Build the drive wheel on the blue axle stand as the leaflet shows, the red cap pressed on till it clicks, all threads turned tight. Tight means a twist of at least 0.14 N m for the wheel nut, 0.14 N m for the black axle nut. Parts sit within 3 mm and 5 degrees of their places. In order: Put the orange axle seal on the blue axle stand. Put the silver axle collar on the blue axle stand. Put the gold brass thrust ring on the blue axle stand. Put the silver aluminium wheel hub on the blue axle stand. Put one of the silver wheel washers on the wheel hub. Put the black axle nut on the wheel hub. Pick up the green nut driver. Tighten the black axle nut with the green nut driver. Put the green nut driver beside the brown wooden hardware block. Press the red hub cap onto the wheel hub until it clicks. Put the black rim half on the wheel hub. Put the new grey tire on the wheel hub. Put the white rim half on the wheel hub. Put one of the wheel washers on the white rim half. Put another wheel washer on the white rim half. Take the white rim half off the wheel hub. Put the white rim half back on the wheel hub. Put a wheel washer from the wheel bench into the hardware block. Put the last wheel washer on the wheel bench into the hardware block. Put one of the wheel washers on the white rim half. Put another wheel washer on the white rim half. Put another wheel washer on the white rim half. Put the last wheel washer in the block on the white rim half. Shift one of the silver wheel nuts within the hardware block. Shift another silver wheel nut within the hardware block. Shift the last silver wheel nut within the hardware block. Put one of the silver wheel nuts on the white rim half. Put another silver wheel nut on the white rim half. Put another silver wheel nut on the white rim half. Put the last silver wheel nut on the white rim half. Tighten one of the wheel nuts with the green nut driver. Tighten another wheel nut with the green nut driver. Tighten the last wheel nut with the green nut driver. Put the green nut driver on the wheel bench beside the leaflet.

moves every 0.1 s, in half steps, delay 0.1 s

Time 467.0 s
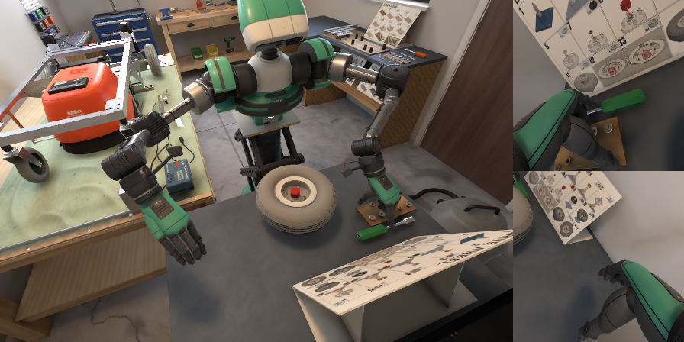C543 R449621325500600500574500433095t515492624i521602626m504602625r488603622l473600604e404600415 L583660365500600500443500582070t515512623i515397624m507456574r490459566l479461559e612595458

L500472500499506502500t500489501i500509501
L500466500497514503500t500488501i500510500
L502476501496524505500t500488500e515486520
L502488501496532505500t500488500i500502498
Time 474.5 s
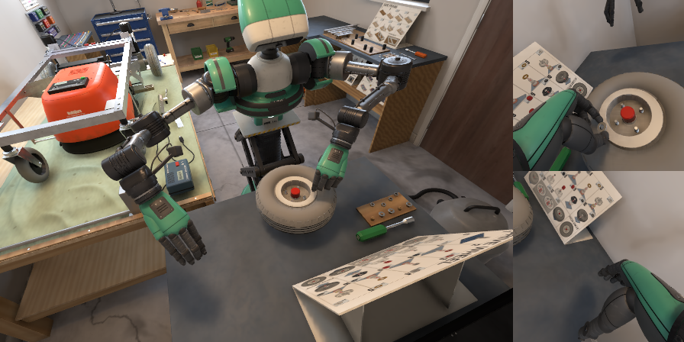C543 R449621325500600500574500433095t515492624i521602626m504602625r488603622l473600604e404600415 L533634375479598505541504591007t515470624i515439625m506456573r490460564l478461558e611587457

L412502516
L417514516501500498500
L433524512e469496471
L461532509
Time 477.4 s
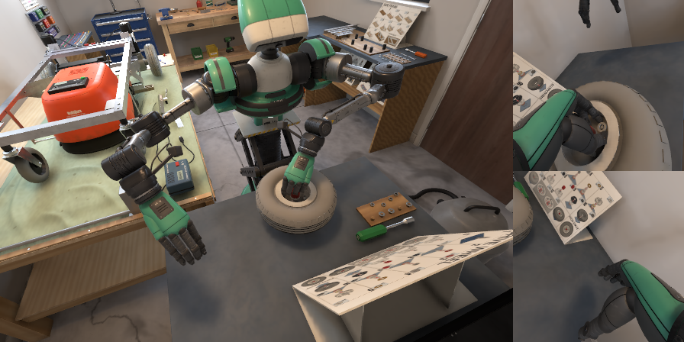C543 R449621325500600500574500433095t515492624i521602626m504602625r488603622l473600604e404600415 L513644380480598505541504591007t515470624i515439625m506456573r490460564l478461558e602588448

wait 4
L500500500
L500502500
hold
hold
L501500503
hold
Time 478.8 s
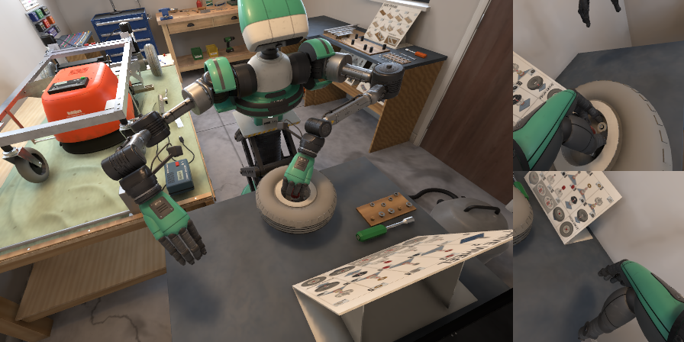C543 R449621325500600500574500433095t515492624i521602626m504602625r488603622l473600604e404600415 L513644380480598505541504591007t515470624i515439625m506456573r490460564l478461558e602589448

hold
hold
L500502500
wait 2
Lt500499500i500501500
L500500500t500501500i500501500
Li500499500
L500498500t500502500i500498500
L499492502t500503500i500497500
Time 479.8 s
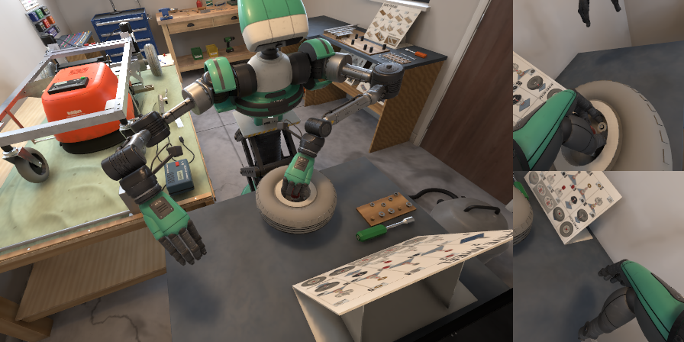C543 R449621325500600500574500433095t515492624i521602626m504602625r488603622l473600604e404600415 L513644380480598505541504591008t515470624i515439626m506456573r490460564l478461558e602589448

L499482502
L500470500t500501500i499497500m500500501r500500501l500500501
L500464500t500499500
L500462500r500500501e499478502
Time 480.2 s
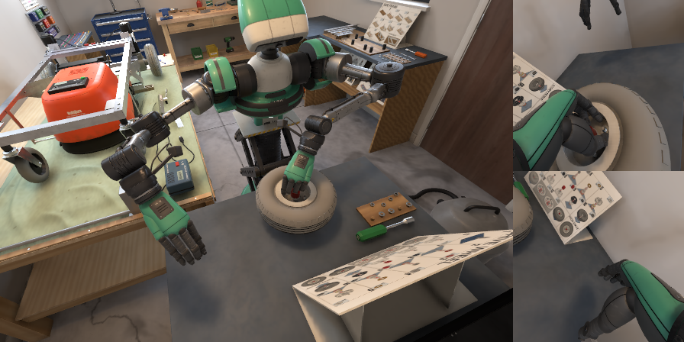C543 R449621325500600500574500433095t515492624i521602626m504602625r488603622l473600604e404600415 L513641380480598505541504591012t515473624i515437626m506456573r490460564l478461558e602588448

L499468502i500499500m500500501r500500501l501500501
L500482500
L500494500
hold
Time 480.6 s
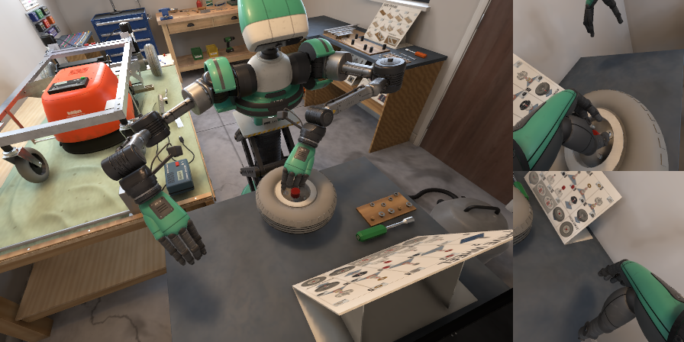C543 R449621325500600500574500433095t515492624i521602626m504602625r488603622l473600604e404600415 L513635380480598505541504591011t515472624i515435625m506456574r490460566l479461559e602584449

hold
L504478500t500501500i500498500
L513458499
L536456498497500497500i500499500
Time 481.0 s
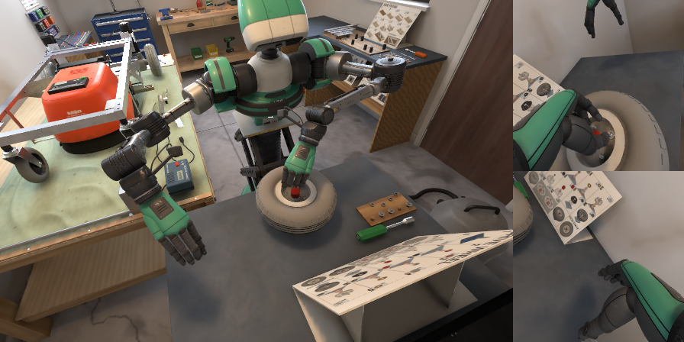C543 R449621325500600500574500433095t515492624i521602626m504602625r488603622l473600604e404600415 L514632379480598505541504591012t515472624i515434625m506456574r490460566l479461559e602584449

L562472494497498492500
L585486492496498489500e533492534
L598496491496498489500e537494540
L604502491496498489500e538502543
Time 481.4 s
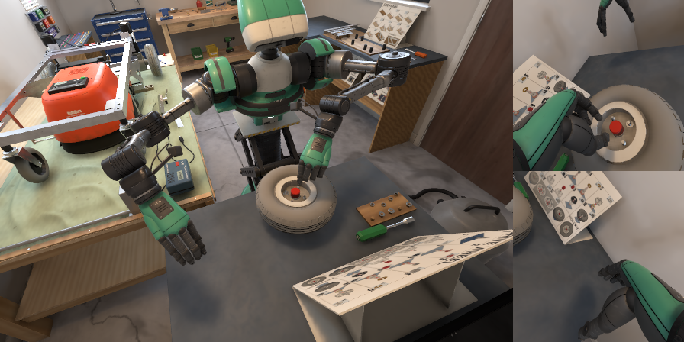C543 R449621325500600500574500433095t515492624i521602626m504602625r488603622l473600604e404600415 L527627377485599502540504591013t515473624i515434625m506456574r490460566l479461559e607581454

L605502490496496489500e534504541
L605504490497496488500e528504536
L603506489495498487500e527506538
L603516489495498487500e525508537
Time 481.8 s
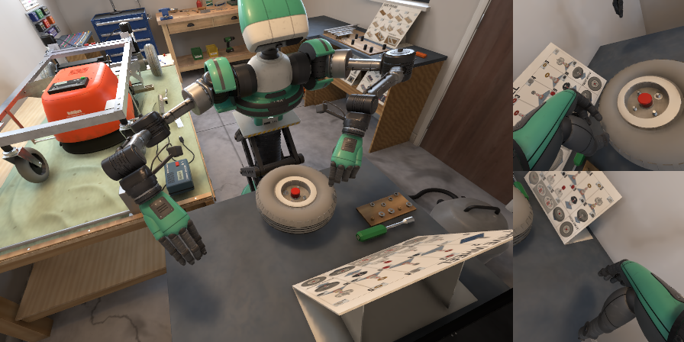C543 R449621325500600500574500433095t515492624i521602626m504602625r488603622l473600604e404600415 L549628374493600499539504592013t515473624i515434625m506456574r490460566l479461559e615582462

L601526490497496488500
L596538490497496488500
L589550491495496487500
L585562492495496487500
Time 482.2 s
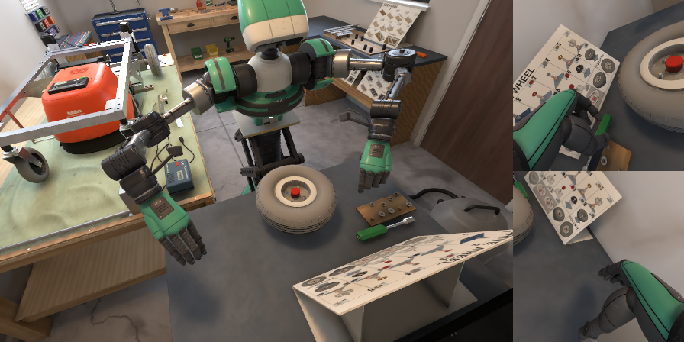C543 R449621325500600500574500433095t515492624i521602626m504602625r488603622l473600604e404600415 L570634371501600495537504593013t515473624i515434625m506456574r490460566l479461559e620585468

L578566493497498488500
L573570493496498489500e506520511
L562570493496498489500
L541562496
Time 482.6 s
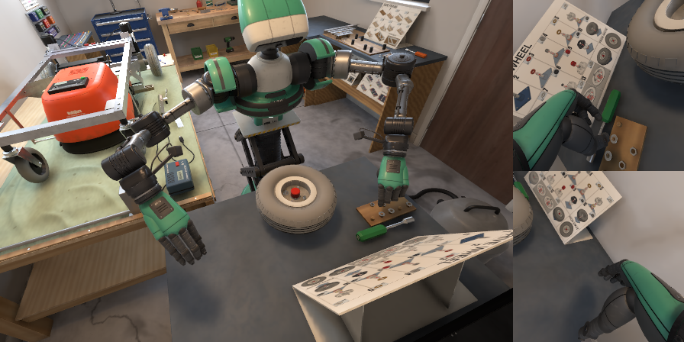C543 R449621325500600500574500433095t515492624i521602626m504602625r488603622l473600604e404600415 L586648369509599492536504593013t515473624i515434625m506456574r490460566l479461559e622590472

L518552499
L504526500
L500508500
hold
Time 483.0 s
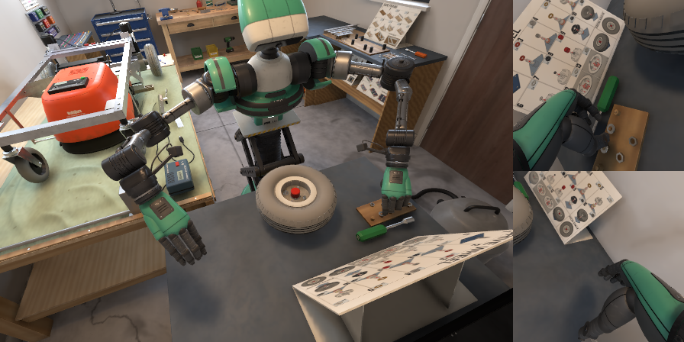C543 R449621325500600500574500433095t515492624i521602626m504602625r488603622l473600604e404600415 L590657368511599491536504593013t515473624i515434625m506456574r490460566l479461559e622593472

hold
L500512500498498499500
L498526499
L497532501
L499526502
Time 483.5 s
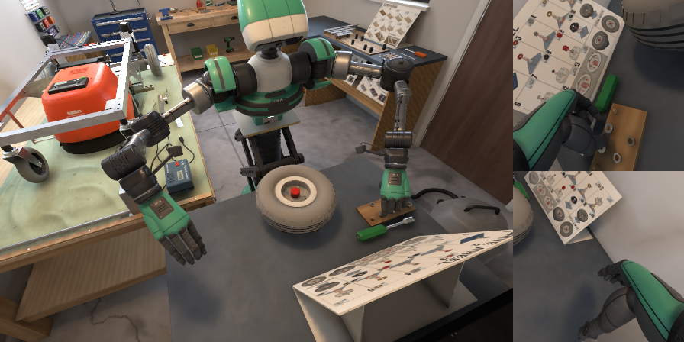C543 R449621325500600500574500433095t515492624i521602626m504602625r488603622l473600604e404600415 L590660368512599491535505594013t515473624i515434625m506456574r490460566l479461559e622595472

L499516502
hold
hold
hold
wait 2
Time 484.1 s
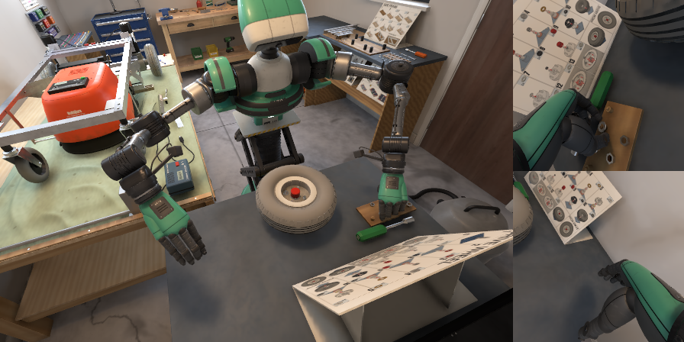C543 R449621325500600500574500433095t515492624i521602626m504602625r488603622l473600604e404600415 L590663368512599491535505594013t515473624i515434625m506456574r490460566l479461559e622596471

Lt500495500i500505500
hold
Lt500495500i500505500
Lt500495500i500506500
Lt500499499i500502499m500500499
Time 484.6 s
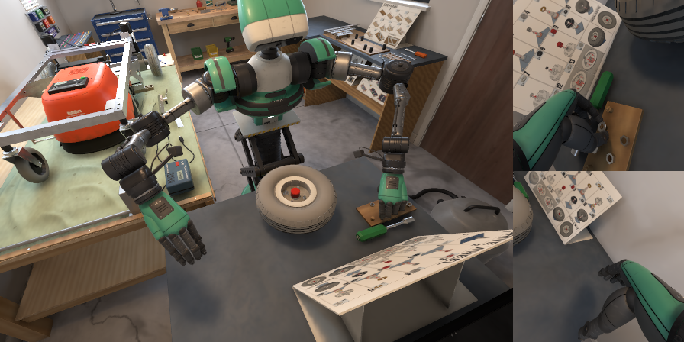C543 R449621325500600500574500433095t515492624i521602626m504602625r488603622l473600604e404600415 L590663368512599491535505594007t515469625i515438626m506456574r490460566l479461559e622596471

Lr500500499l500500499
Lm500501498
Lt500499500
L498500499
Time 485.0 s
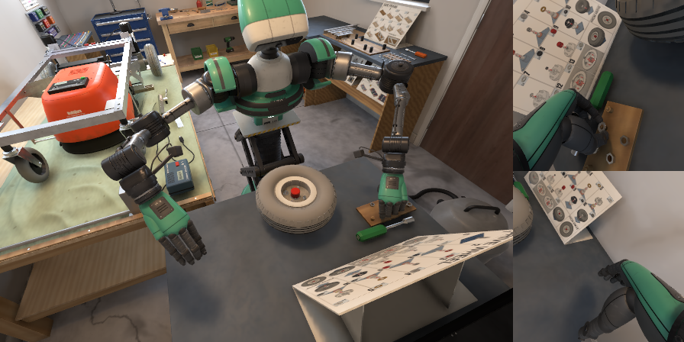C543 R449621325500600500574500433095t515492624i521602626m504602625r488603622l473600604e404600415 L590663368512599491535505594007t515469624i515439625m506456573r490460565l479461559e622596471

hold
hold
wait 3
L502496501
L502492501
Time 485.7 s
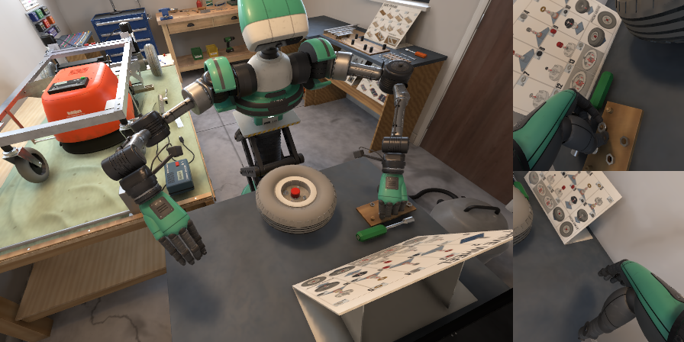C543 R449621325500600500574500433095t515492624i521602626m504602625r488603622l473600604e404600415 L590664368512599491535505594007t515470625i515439625m506457573r490460565l479461559e621596471

L499490502
L497486501
L497470501
L491454500e502476501
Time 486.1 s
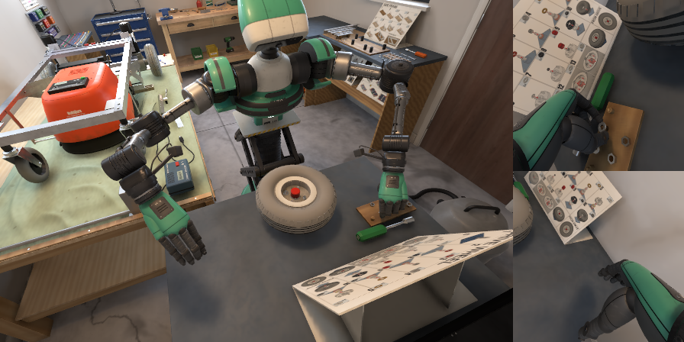C543 R449621325500600500574500433095t515492624i521602626m504602625r488603622l473600604e404600415 L590662368512599491535505594007t515470625i515439625m506457573r490460565l479461559e622596472

L472440503500502500500
L450434504
L434430506501504498500
L425432506
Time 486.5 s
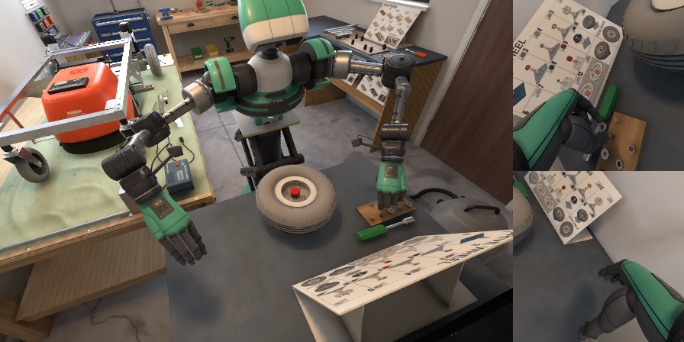C543 R449621325500600500574500433095t515492624i521602626m504602625r488603622l473600604e404600415 L584651369512599490536505593007t515470625i515439625m506457573r490460565l479461559e622591472

L419434506502504501500
L416438507501504503500e482468472
L410446506500504500500e480466471
L406458509500504500500
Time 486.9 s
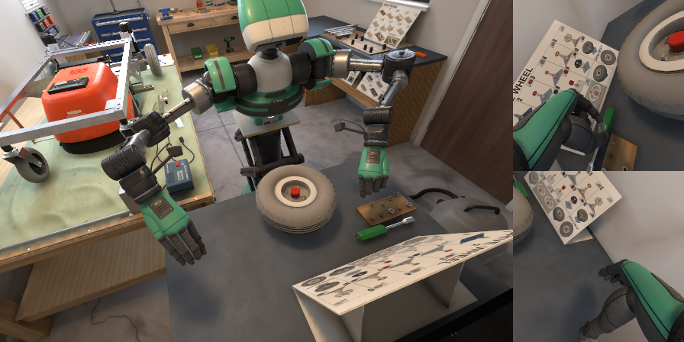C543 R449621325500600500574500433095t515492624i521602626m504602625r488603622l473600604e404600415 L568637371511599491538504592007t515470625i515439625m506457573r490460565l479461559e619585467

L400474508502506501500
L400486508
L407496507500504500500
L419502506e468490464
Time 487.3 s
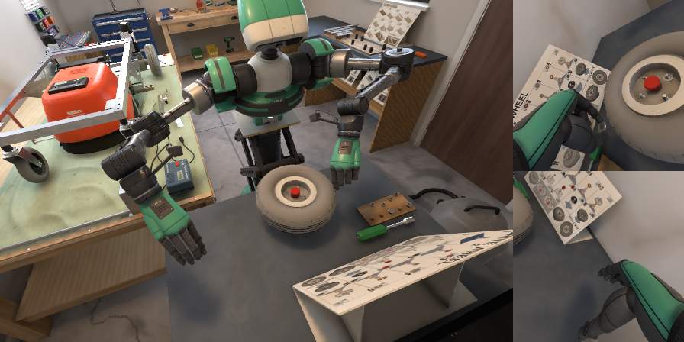C543 R449621325500600500574500433095t515492624i521602626m504602625r488603622l473600604e404600415 L548631373511599491541504591007t515470625i515439625m506457573r490460565l479461559e613581460

L445514506499502502500e476496474
L472522505
L490518502
hold
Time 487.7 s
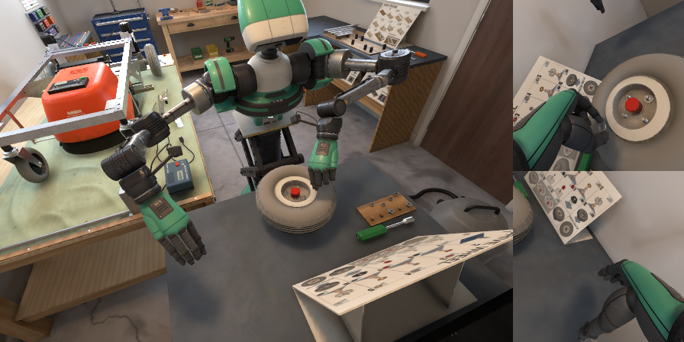C543 R449621325500600500574500433095t515492624i521602626m504602625r488603622l473600604e404600415 L536633375511599490542504591007t515470625i515439625m506457573r490460565l479461559e608580454

hold
hold
L484502497
L466506494501500498500
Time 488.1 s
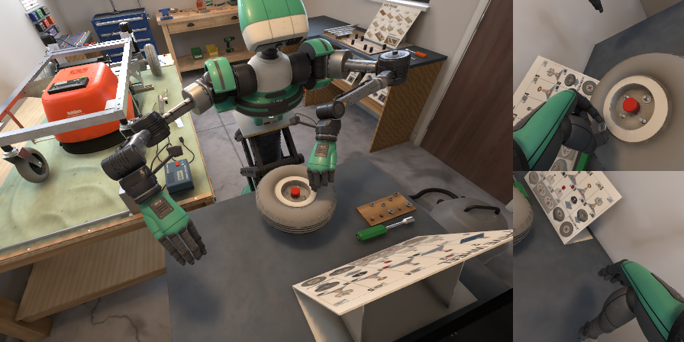C543 R449621325500600500574500433095t515492624i521602626m504602625r488603622l473600604e404600415 L535634375511599490542505591007t515470625i515439625m506457573r490460565l479461559e607581454

L458520492
L462530492
L477534497
L489530500
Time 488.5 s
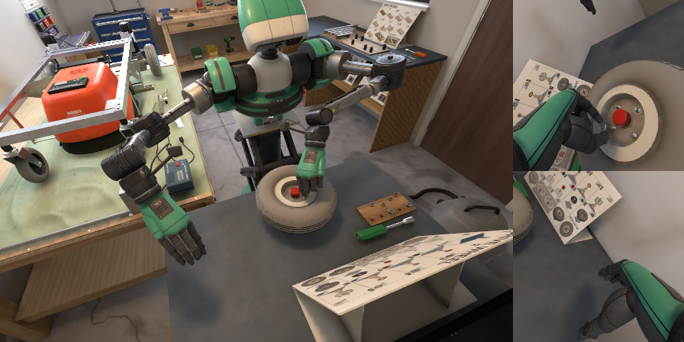C543 R449621325500600500574500433095t515492624i521602626m504602625r488603622l473600604e404600415 L527639373512599490542504591007t515470625i515439625m506457573r490460565l479461559e602582449

L497518501
L500506500
hold
hold
L500500500
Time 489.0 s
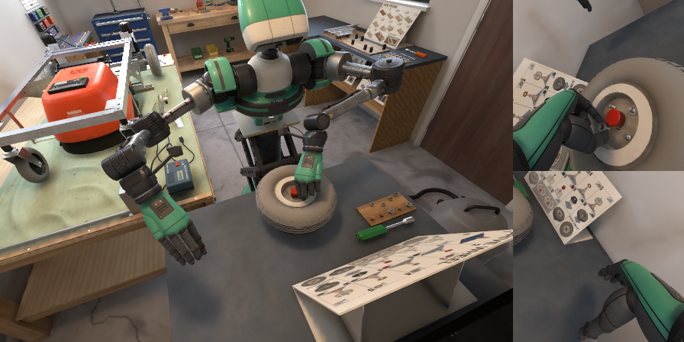C543 R449621325500600500574500433095t515492624i521602626m504602625r488603622l473600604e404600415 L527642373512599490542504591007t515470625i515439625m506457573r490460565l479461559e601584448

L502502501
L502504501
L500504500
L499504502
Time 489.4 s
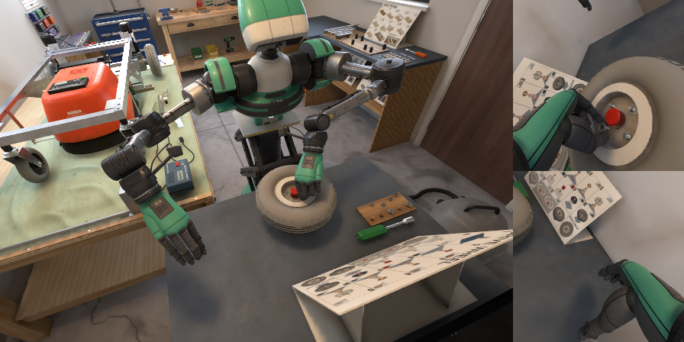C543 R449621325500600500574500433095t515492624i521602626m504602625r488603622l473600604e404600415 L527643373512599490542504591007t515470625i515439625m506457573r490460565l479461559e601585448

hold
hold
hold
L500500500
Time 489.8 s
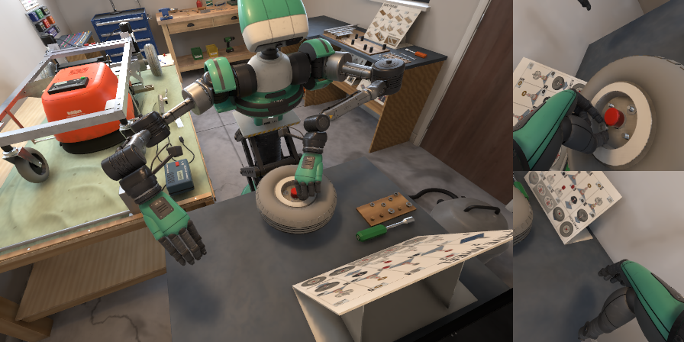C543 R449621325500600500574500433095t515492624i521602626m504602625r488603622l473600604e404600415 L527643373512599490542504591007t515470625i515439625m506457573r490460565l479461559e601585448

L500502500
hold
L500502500
hold
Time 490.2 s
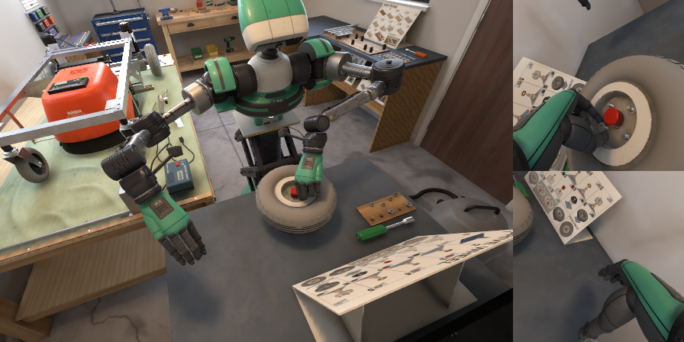C543 R449621325500600500574500433095t515492624i521602626m504602625r488603622l473600604e404600415 L527644373512599490542504591007t515470625i515439625m506457573r490460565l479461559e601585448

hold
L500500500
hold
L500502500
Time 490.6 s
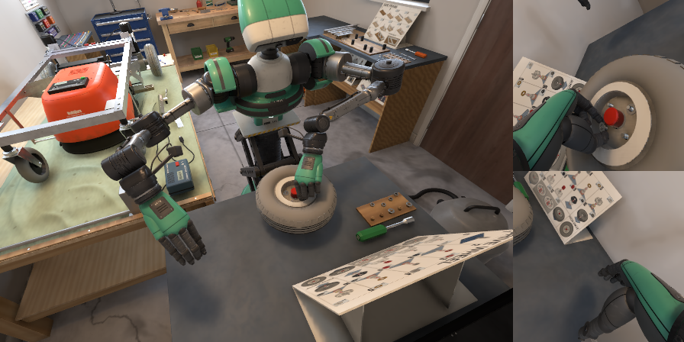C543 R449621325500600500574500433095t515492624i521602626m504602625r488603622l473600604e404600415 L527644373512599490542504591007t515470625i515439625m506457573r490460565l479461559e601585448

hold
hold
hold
hold
